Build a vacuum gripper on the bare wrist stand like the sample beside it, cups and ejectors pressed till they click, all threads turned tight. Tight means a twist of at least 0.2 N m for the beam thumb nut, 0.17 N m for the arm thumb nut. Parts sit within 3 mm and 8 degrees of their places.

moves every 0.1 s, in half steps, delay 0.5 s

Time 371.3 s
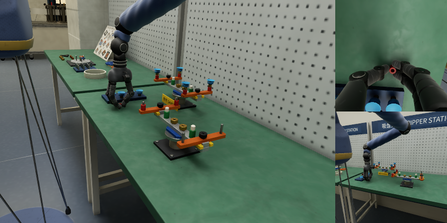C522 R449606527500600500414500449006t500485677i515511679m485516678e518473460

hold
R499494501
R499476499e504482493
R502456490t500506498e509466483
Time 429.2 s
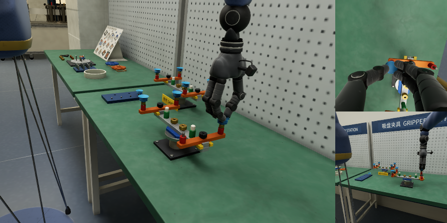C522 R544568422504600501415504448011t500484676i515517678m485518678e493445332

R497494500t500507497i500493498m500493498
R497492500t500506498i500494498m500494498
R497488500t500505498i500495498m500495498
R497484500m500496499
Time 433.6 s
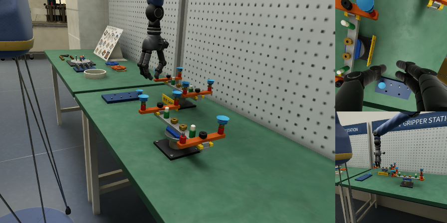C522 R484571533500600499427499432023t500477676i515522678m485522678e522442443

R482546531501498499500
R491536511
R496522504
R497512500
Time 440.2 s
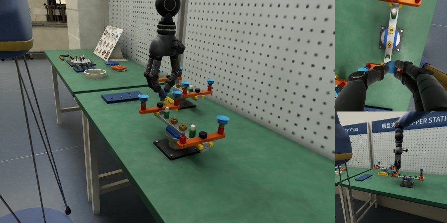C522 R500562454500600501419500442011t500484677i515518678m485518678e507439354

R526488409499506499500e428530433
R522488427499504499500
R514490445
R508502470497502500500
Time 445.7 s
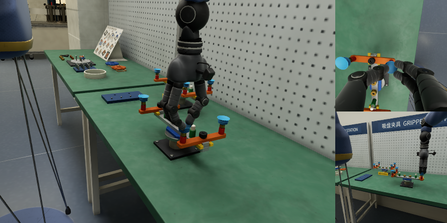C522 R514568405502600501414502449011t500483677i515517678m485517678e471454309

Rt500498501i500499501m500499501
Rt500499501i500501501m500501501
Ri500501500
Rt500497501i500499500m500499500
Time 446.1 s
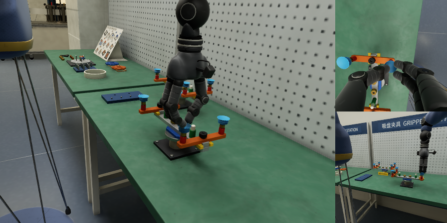C522 R514566404502600501414502449007t500486675i515516677m485516677e470454309

R496502501i500499500m500499500
R496506501
R497506500
R499504501
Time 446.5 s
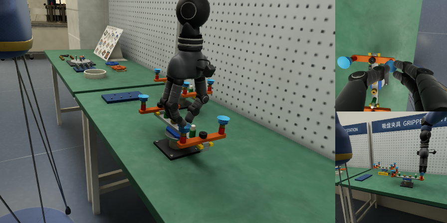C522 R514566404502600501414502449008t500485676i515516678m485516678e470454309

R499506501
R499512499
R500516497
R500522497m500500501
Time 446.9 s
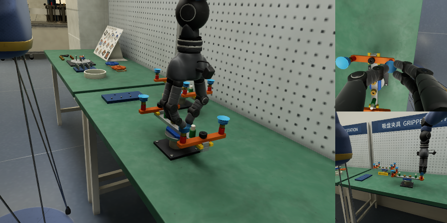C522 R514567404502600501414502449010t500483677i515515678m485515678e471454309

R500524497i500501501
R500526497t500502499i500500501
Rt500505499i500497500m500498500
Rt500507498i500495499m500496499
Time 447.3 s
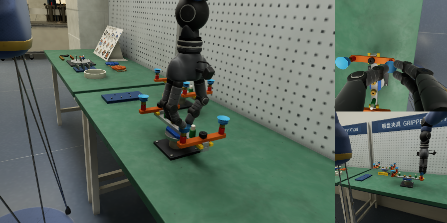C522 R514567404502600501414502449010t500483676i515515677m485515677e471454309

hold
R500524497t500507498m500496499
R497518497
R496512496
R494504497
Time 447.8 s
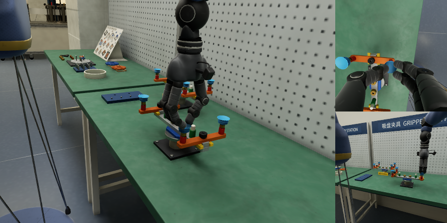C522 R514567404502600501414502449010t500483676i515515677m485515677e470454309

R493498498
R493492501
R494488503t500499501i500501501m500500501
R494486503t500493503i500505502m500504502
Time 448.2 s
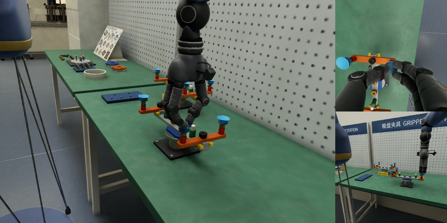C522 R515567405502600501414503449004t500486675i515513676m485513676e470455309

R496490501m500504502
hold
hold
hold
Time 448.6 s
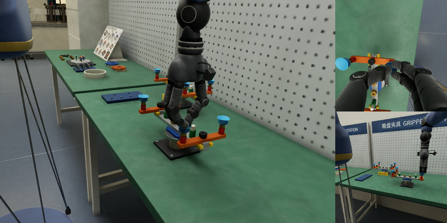C522 R515567404502600501414502449000t500490674i515510676m485511676e470455309

hold
Rt500492500i500509500m500509500
Rt500491500
R496496501
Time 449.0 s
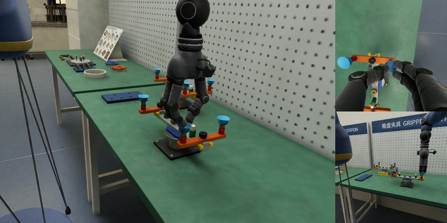C522 R514566404502600501414502449008t500484677i515515678m485515678e470454309

R496490501
R497474503
R498464510499496501500e503488503
R502474537499480501500e529476522
R503494567499464501500e557470548
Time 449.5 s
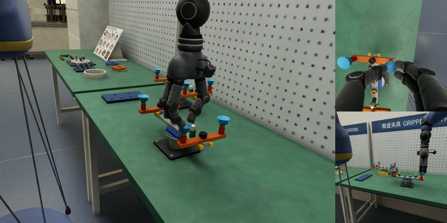C522 R514566404502600501414502449021t500477677i515521678m485521678e470454309

R505514586499452501500e575468570
R506524594499448501500e579474580
R504528585499452501500
R501530574500458500500
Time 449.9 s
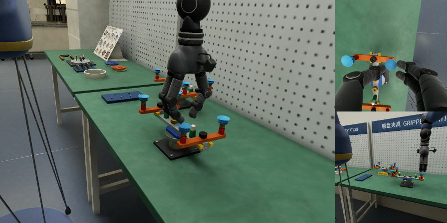C522 R514561405502600501415502448026t500475677i515524678m485524678e470453309

R500526558501466499500
R499520542503474500500
R498516524503486500500
R497516508
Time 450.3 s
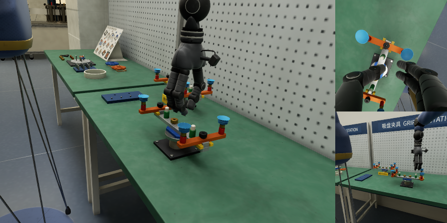C522 R516564422500600499436500423027t500475677i515524678m485524678e487446324

R497512500
R497506500
R497502500
R497500500
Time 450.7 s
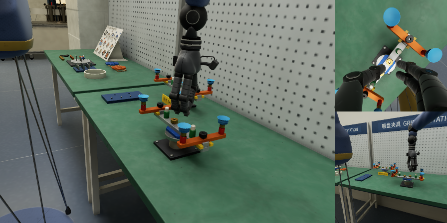C522 R517570435500600499459499409027t500475677i515524678m485524678e497445337

hold
R497498503
hold
hold
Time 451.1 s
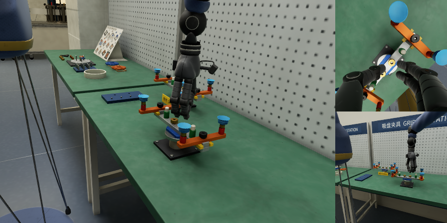C522 R517573436500600500461500408027t500475677i515524678m485524678e498446339

R497516500
R497534500e507510510
R497538500
R497534503
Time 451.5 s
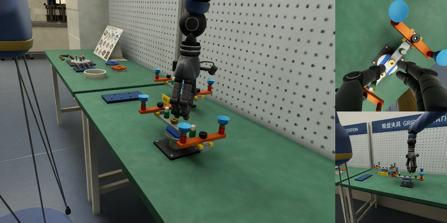C522 R517574436500600500461500408027t500475677i515524678m485524678e498446338

R496528501
R497516500e499522499
R497508500e495526491
Re495520491
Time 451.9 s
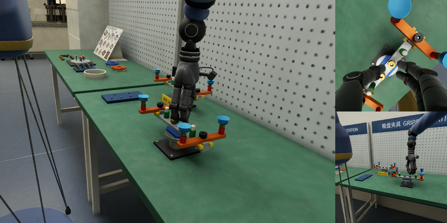C522 R517579436500600500461500408027t500475677i515524678m485524678e499447340

hold
R496498501
hold
hold
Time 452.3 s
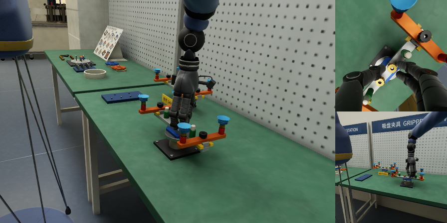C522 R517585436500600500461500408027t500475677i515524678m485524678e500450341

Rt500505500i500496500m500496500
Ri500495500
Rt500505500m500495500
Rt500505500i500495500m500495500
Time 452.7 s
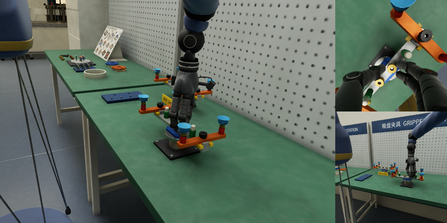C522 R517585436500600500461500408027t500475677i515524678m485524678e500452340

Rt500501500i500495500m500495500
Ri500501500m500495500
Rt500504498i500498499m500499499
R499498501t500509497i500495498m500497498
Rt500509497i500494498m500496498
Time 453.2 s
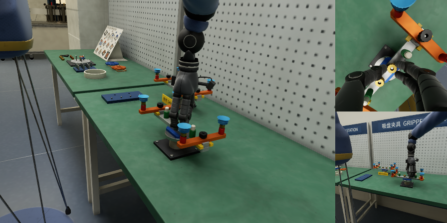C522 R517585436500600500461500408018t500479677i515520678m485520678e500452340

hold
hold
R497496500499518499500t500515494i500488496m500490496
R499496501499534499500t500525488i500480492m500482492
R499496501500540500500t500531483i500476489m500477489
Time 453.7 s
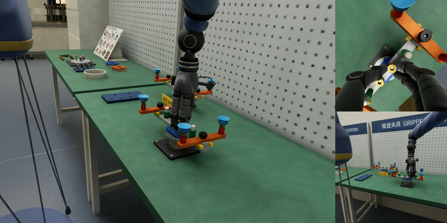C522 R517585436500600500461500408015t500480677i515519678m485517678e500452340

R499496499500538500500t500532482i500474488m500476489
R499496499500526500500t500535480i500471486m500474488
Rt500539476i500468484m500472486
Rt500540475i500466483m500471486
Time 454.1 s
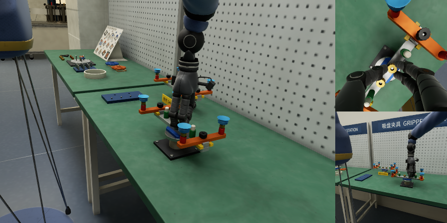C522 R517585436500600500452500412013t500482676i515518678m485517677e500453341

hold
R499494499501504499500m500472486
R499494499501518499500
R499496499500534500500
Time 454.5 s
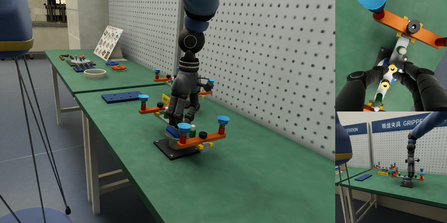C522 R517585436500600500434500425010t500483676i515517678m485514676e500454341

R499496499500542500500
R499494499501540499500e496498496
R499494499501526499500
hold
hold
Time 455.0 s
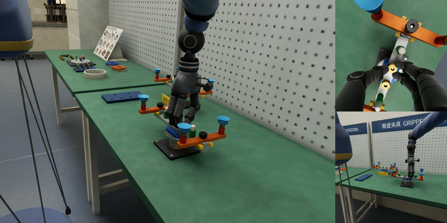C522 R517585436500600500431500428010t500483676i515517678m485513676e500454340

R497496500t500532483i500474488m500479490
Rt500511495i500491496m500492497
R497494500t500499500i500501500m500501500
R497490500t500498500i500502500m500502500
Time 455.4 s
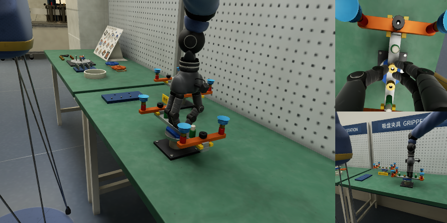C522 R517585436500600500415500447010t500483676i515517678m485514676e500454340

R497474500t500498500i500503500m500503500
R496460504500496500500t500497500i500503500m500503500
R487454518500474500500t500496500i500503500m500506500
R478456532497452500500t500496500m500506501
R472462540497442500500i500502500
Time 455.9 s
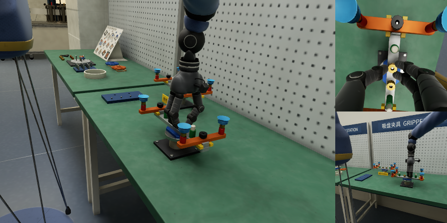C522 R517585436500600500415500448014t500481676i515519678m485515677e500454340

R472470540499438501500i500501500e518480527
R476474536500446500500t500499500
R481480526500460500500
R487496512500478500500
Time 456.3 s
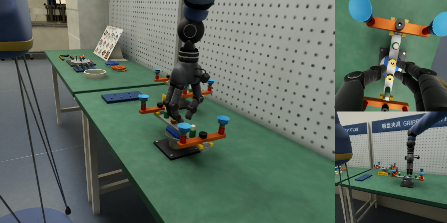C522 R516577438500600500422501437022t500477676i515523678m485520677e499452339

R494508506
R496512501
R497508500
R499504501500500500500
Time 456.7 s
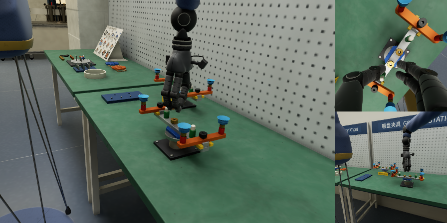C522 R511571446501600500455500411026t500475676i515524678m485523678e503447346

hold
hold
hold
R496516501
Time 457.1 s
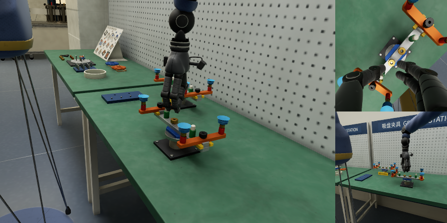C522 R510573447500600500461500408026t500475676i515524678m485523678e504448348

R497534503
R499540501
R496536501
R496526501
R497516500
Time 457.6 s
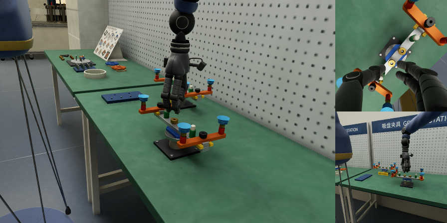C522 R510574447500600500461500408026t500475676i515524678m485523678e505448348

R497508500e500500500
Re499500499
hold
R497498500
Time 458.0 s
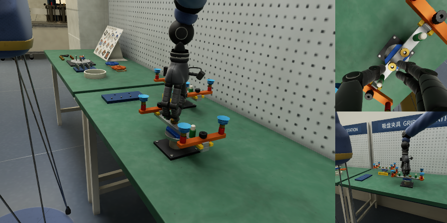C522 R510582448500600500461500408026t500475676i515524678m485523678e506452350

hold
hold
Rt500503500i500496500m500497500
Rt500504500i500495500m500496500
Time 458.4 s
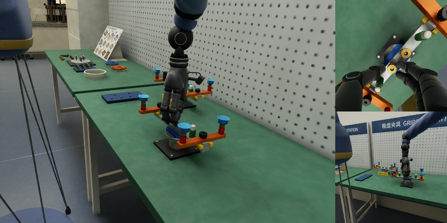C522 R510585447500600500460500408026t500475676i515524678m485523678e506453351

R496496501t500504500i500495500m500496500
Rt500504500i500495500m500496500
Rt500504500i500495500m500496500
Rt500499500i500500499m500496500
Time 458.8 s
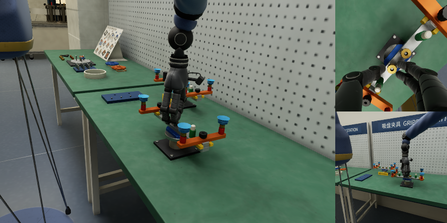C522 R510585447500600500461500408026t500475676i515524678m485523678e506453350

Rt500502499i500498499m500499499
Rt500506498i500495498m500497499
R497498503t500509497i500493498m500495498
Rt500507498i500494499m500496499
Ri500494498
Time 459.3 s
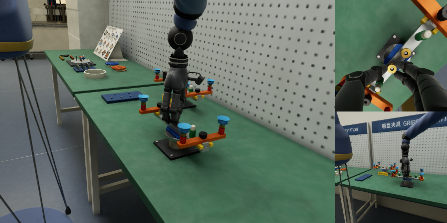C522 R510585447500600500461500408017t500478677i515519678m485518678e506453350

Rm500496498
Rm500495498
hold
Rt500507498
R497496500500502500500t500510496i500491497m500493498
R497498500500518500500t500521490i500482493m500484494
R499498501500534500500t500533482i500473487m500475488
R499496501500540500500t500535480i500471486m500475488
R497496500500538500500t500538477i500468484m500473486
R497496500500524500500t500539476i500466483m500472486
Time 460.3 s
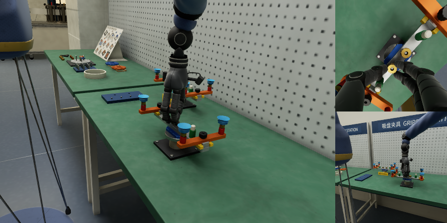C522 R510585447500600500461500408014t500480676i515518678m485517677e506453351

Re497496494
hold
hold
R497496500501520499500
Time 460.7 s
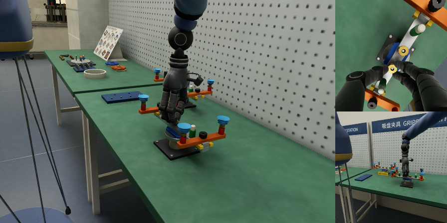C522 R510585448500600500443500418011t500482675i515517678m485514676e506454351

R497496500501536499500
R497496500500542500500
R497496500500540500500
R497496500500526500500e499498496
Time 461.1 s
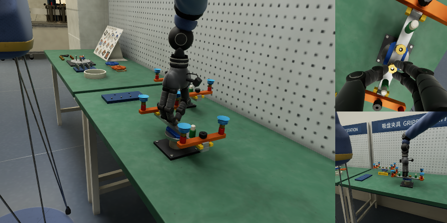C522 R510585448500600499435500424010t500482675i515517678m485513676e506454351

hold
R496496501501504499500
hold
Rt500531483i500474488m500479490
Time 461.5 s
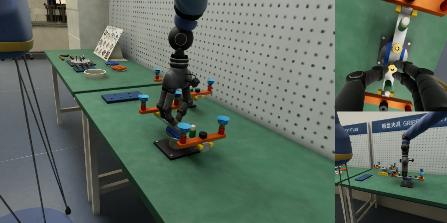C522 R510585448500600499421500439010t500482675i515517677m485513676e506455350

Rt500511496i500491497m500492498
R496496501500502500500t500499500i500501500m500501500
Rt500498500i500502500m500502500
R497490500t500498500i500503500m500503500
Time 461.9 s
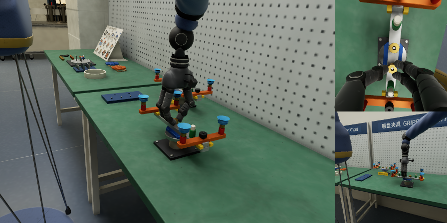C522 R510585447500600499415500448010t500482675i515516678m485514677e506454350

R499470499500506500500t500497500i500503500m500504500
R502452493500516500500t500495500i500505500m500507500
R510454476500544500500t500497500i500504500
R521464461501576499500t500498500m500504501e469492453
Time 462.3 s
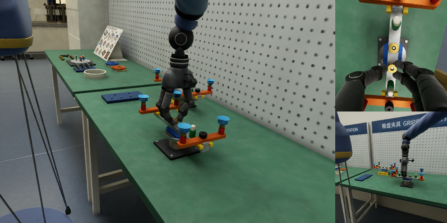C522 R510585447500600500415500448015t500480676i515518678m485515677e506454350

R527470447500598500500m500502501e463496444
R530470441500608500500e460498444
R531472440500610500500e459502445
R531474440500612500500e459504448
